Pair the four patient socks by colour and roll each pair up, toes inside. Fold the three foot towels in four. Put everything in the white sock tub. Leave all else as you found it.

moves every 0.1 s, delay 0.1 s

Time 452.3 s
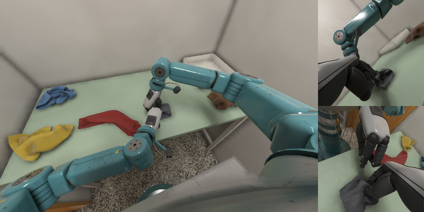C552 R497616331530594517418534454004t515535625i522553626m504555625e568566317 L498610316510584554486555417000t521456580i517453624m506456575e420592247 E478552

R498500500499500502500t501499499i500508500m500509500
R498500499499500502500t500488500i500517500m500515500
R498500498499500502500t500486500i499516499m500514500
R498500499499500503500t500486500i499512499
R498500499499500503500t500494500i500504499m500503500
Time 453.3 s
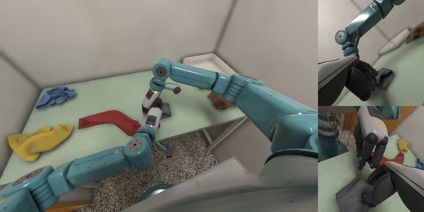C552 R494616330524596514416528453035t515521624i521571625m504572625e568567316 L498610316510584554486555417000t521456580i517453624m506456575e420592247 E478552

hold
hold
R501496500499500501500
R502492500498500503500
R502486501497501505500
R502483501497503507500
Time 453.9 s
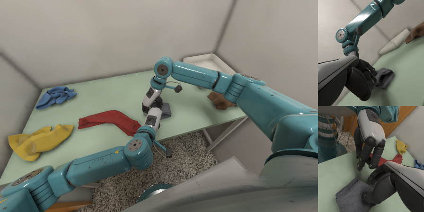C552 R495614330521597512416524452034t515522624i521571625m504572625e569566316 L498610316510584554486555417000t521456580i517453624m506456575e420592247 E478552

R502481501496505509500
R502481501495506510500
R501483501495507510500
R500486501496508509500
R499489502497507507500
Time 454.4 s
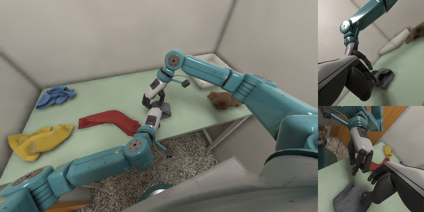C552 R495604330506600503409506460034t515522624i521571625m504572625e576566315 L498610316510584554486555417000t521456580i517453624m506456575e419592247 E478552

R499493501498505505500
R500497500499503502500
hold
hold
R500504500500499499500t500497500i500503500m500503500 L497499499
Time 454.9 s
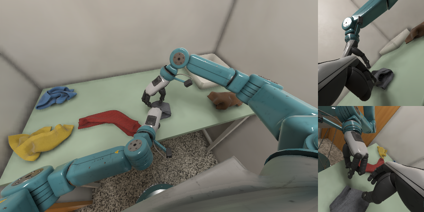C552 R494602330500600500406500466034t515522624i521571625m504572625e580566313 L498610316510584554486555417000t521456580i517453624m506456575e419592247 E478552

R500508499501497497500t500496500i500504500m500504500 L493497496499501501500e492496501
R500513497502496495500 L489496494e486494500
R500516497503496494500 L485495492498501500500
R500520497503497494500 L482493490498501500500
R500522498503498494500 L481492489498502501500
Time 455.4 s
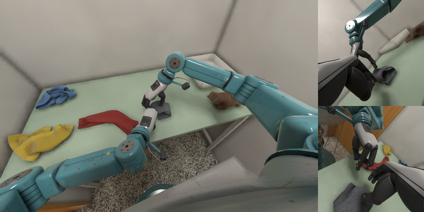C552 R495608330507600503408508461042t515519624i521575625m504575625e578567314 L493608313511585552484553417000t521456580i517453624m506456575e415590246 E478552

R500522499502499494500 L481493489498501501500
R499520500502500495500e494502501 L483494490498501501500
R499515499501500497500 L487496493
R500510500501500498500 L491497495499501500500
hold
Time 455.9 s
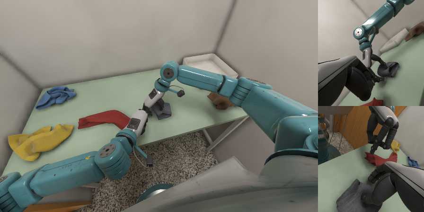C552 R495617329515599507410517461042t515518624i521575625m504575625e574569314 L484605308511586549482550416000t521456580i517453624m506456575e405587242 E478552

R500502500
L500500500
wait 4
R500501500
R500502501
hold
hold
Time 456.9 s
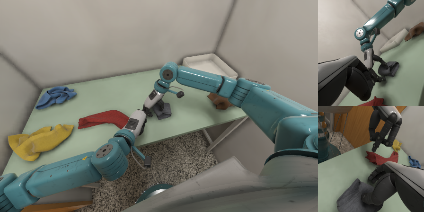C552 R495618329516598507410518461042t515518624i521575625m504575625e574569314 L484605307511587549481550415000t521456580i517453624m506456575e404586241 E478552

R500501500
hold
R501502500
hold
Rt500500501
R500501500
R500502500
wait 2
Rt500502499m500499500
Rt500507499i500496500m500495500
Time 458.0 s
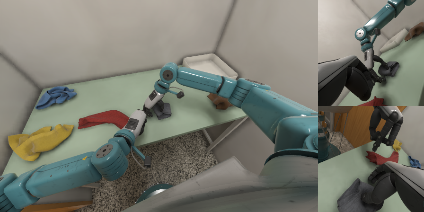C552 R495619329516598507410518461042t515519625i521575625m504575625e574569314 L484605307511587549481550415000t521456580i517453624m506456575e404586241 E478552

hold
Rt500505500i500496500m500495500
Rt500504500i500496500m500495500
Rt500504500i500496500m500495500
Rt500505500i500496500m500495500
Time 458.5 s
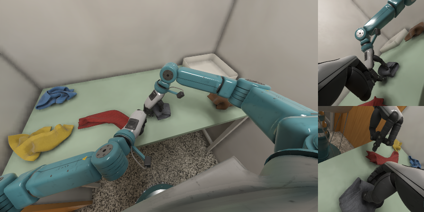C552 R495619329516598507410518461030t515523625i521569625m504568625e574569314 L484605307511587549481550415000t521456580i517453624m506456575e404586241 E478552

Rt500505500i500496500m500495500
Rt500506500i500496500m500495500
Rt500506500i500496500m500495500
R500502500t500507499i500496500m500495500
Rt500503499i500496500m500495500
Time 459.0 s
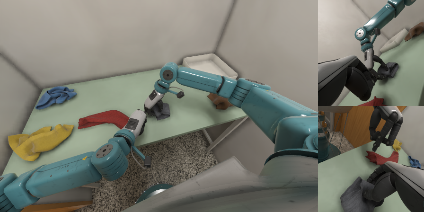C552 R495619330516598507410518461020t515527625i521563625m504561626e574569314 L484605307511587549481550415000t521456580i517453624m506456575e404586241 E478552

Ri500495500m500494500
Ri500495500m500494499
Ri500495500m500494500
Rt500502500i500495500m500494500
Ri500495500m500494500
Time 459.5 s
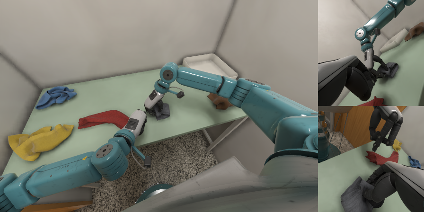C552 R495619330516598507410518461013t515527625i521556626m504553626e574569314 L484605307511587549481550415000t521456580i517453624m506456575e404586241 E478552

Ri500494500m500494499
Ri500494499
Ri500493498
Rt500513498i500494498m501495498
Rt501520495i499491496m501493496
Rt502526492i498487494m501491495
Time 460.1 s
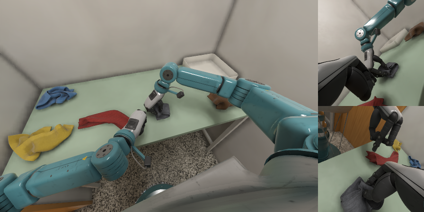C552 R495619330516598507410518461007t515527625i521549625m504549626e574569314 L484605307511587549481550415000t521456580i517453624m506456575e404586241 E478552

hold
hold
hold
Rt503525492
R500503500
hold
R500502500
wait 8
R500496500499500502500
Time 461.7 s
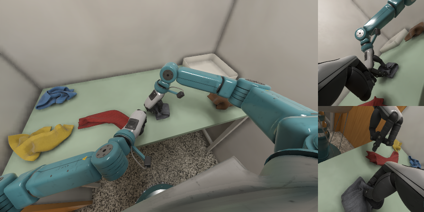C552 R495619330516598507410518461005t514528625i517548625m502548626e574569314 L484605307511587549481550415000t521456580i517453624m506456575e404586241 E478552

R501491501498500505500
R503484502496501508500
R504478502495502510500
R506473503495504511500
R507472505496505511500
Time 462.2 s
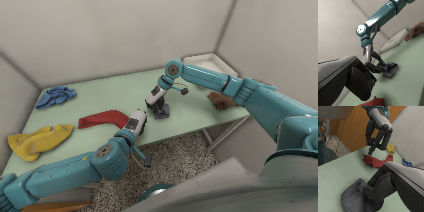C552 R496613330506600502408507461005t514529625i517549625m502548626e578568313 L484605307511587549481550415000t521456580i517453624m506456575e404586241 E478552

R509472509497507510500
R511474512497510510500
R512477515497512509500
R512481516498512507500
R510486514499510505500
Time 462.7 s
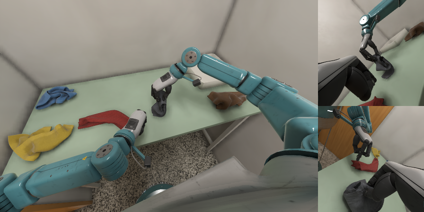C552 R500599335488599497404487475005t514529625i517549625m502548626e589565310 L484605307511587549481550415000t521456580i517453624m506456575e404586241 E478552

R507491510499508503500
R504495505i502487495
hold
hold
Rt504525492i502487494
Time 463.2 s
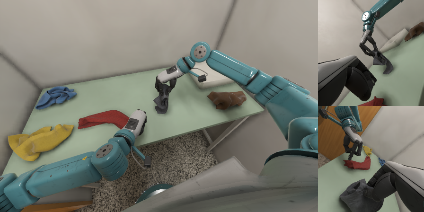C552 R503594339482598497403482487004t513529625i517548625m502548626e593564308 L484605307511587549481550415000t521456580i517453624m506456575e404586241 E478552

hold
hold
Rt503526492i496489495
hold
hold
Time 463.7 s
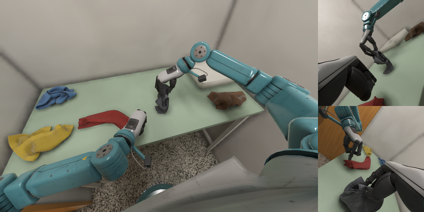C552 R503594339483598497402482487004t515528625i526546624m502548626e593564308 L484605307511587549481550415000t521456580i517453624m506456575e404586241 E478552

hold
hold
hold
hold
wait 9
R502498505500502501500
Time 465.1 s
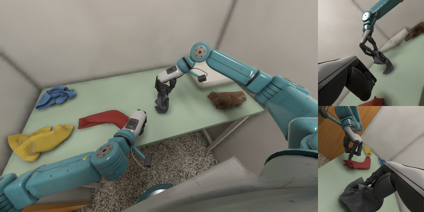C552 R503594339483598497402482487004t515528625i525546624m502548626e593564308 L484605307511587549481550415000t521456580i517453624m506456575e404586241 E478552

R504495511500505501500
R507492519500507501500
R510490525501509501500
R513490530501511501500
R514490533500512501500
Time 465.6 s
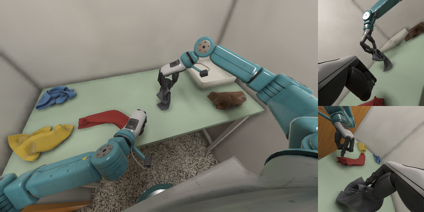C552 R506591348481598500402481498004t514528625i525546624m502548626e594562308 L484605307511587549481550415000t521456580i517453624m506456575e404586241 E478552

R514492534500511501500
R514494533500511501500
R515497533501511500500e498493504
R516498535501511500500
R516501537500511499500
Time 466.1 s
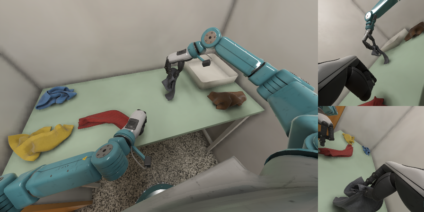C552 R514587366480598504404479518004t514528625i525546624m502548626e593560310 L484605307511587549481550415000t521456580i517453624m506456575e404586241 E478552

R516503539500511498500
R516505539499511497500
R517507535499510496500
R517509526499507496500
R517513517500504496500
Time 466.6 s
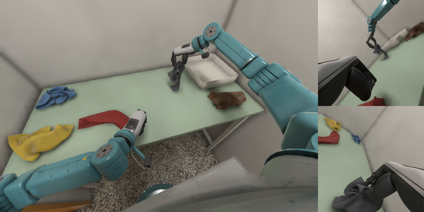C552 R522590385485599505408484536003t513528625i525545624m502548626e586557314 L484605307511587549481550415000t521456580i517453624m506456575e404586241 E478552

R518521505499502495500
R518528495499501495500
R520527490499501496500
R521521490499500497500
R518514492499500498500
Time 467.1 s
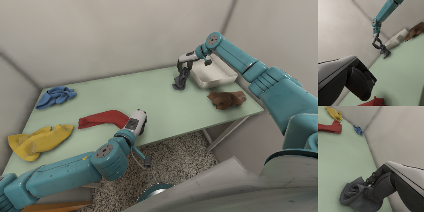C552 R532601385492600504408491539003t513528625i525545624m502548626e587560313 L484605307511587549481550415000t521456580i517453624m506456575e404586241 E478552

R513509494
R507504497
hold
hold
hold
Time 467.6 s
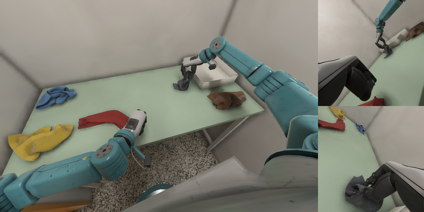C552 R537605383493600503408493539003t513528625i525545624m502548626e591561310 L484605307511587549481550415000t521456580i517453624m506456575e404586241 E478552

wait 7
R499501500499498498500
R497503500498497497500
R495504500498495495500
R493505501497493493500
R490506501497491491500
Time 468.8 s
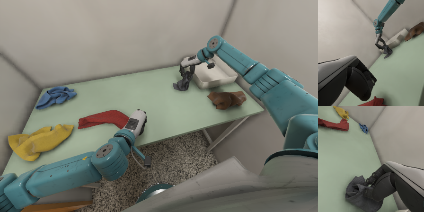C552 R536606383499600500406498533003t513528625i525545624m502548626e588560312 L484605307511587549481550415000t521456580i517453624m506456575e404586241 E478552

R486506501497490490500
R486506500498490490500
R487506499498491492500
R489507499499493494500
R490508500500495496500
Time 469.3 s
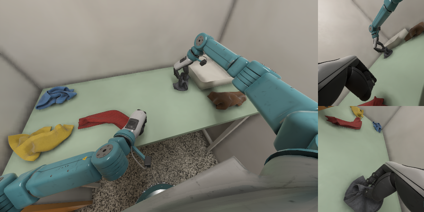C552 R530609383514599497402515517003t514528625i525545624m502548626e574558318 L484605307511587549481550415000t521456580i517453624m506456575e404586241 E478552

R492510500500496498500
R493510499500497499500
R495509499
R497507500
hold
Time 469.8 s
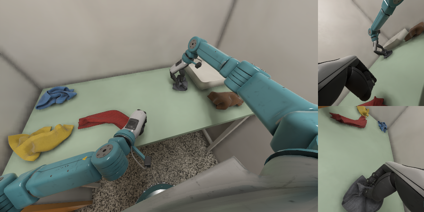C552 R526614383517598498402518511003t514528625i525545624m502548626e568558319 L484605307511587549481550415000t521456580i517453624m506456575e404586241 E478552

hold
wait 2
Rt503523493i495494497m502496497
R499500500t502509497i497507501m501509500
Rt501494499i497524502m501520500
R498500500500499501500t501489500i500525501m501524501
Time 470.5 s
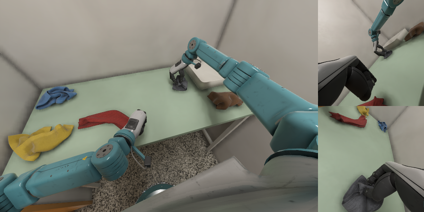C552 R526614383517598498402517511007t514531624i523552625m503554626e568559319 L484605307511587549481550415000t521456580i517453624m506456575e404586241 E478552

R498500500t500486500i498523499m501520499
R498500500500500501500t500493500i499511499m500510499
R498501500500500501500i499503499m500502499
R498501500500500501500i500499500
R498501500500500501500
